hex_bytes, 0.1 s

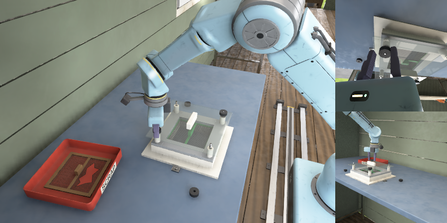R -35 488 606, 0 100 -1, -2 1 100, 35. Base. Camera 585, 0 58 81, 100 0 0

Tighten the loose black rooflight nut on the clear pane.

7FA80D74C8067F47E482C800800800
